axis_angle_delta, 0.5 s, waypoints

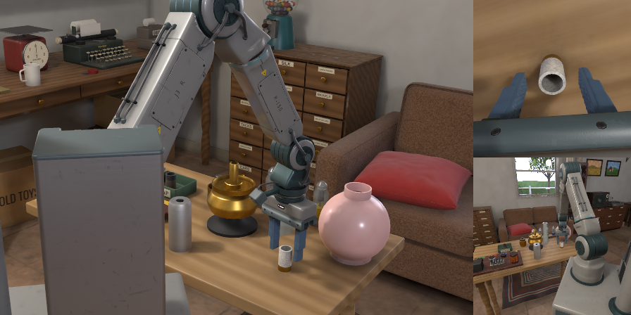R 289 -368 829, 0 0 -100, 86 51 0, 57. Base. Camera -781 -8 1460, 91 -21 -36, -21 -98 3

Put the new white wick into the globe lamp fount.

position: 0.0 0.0 -1.6; rotation: -0.56 -0.83 -0.03 0.1
base: 0.0 0.0 0.0
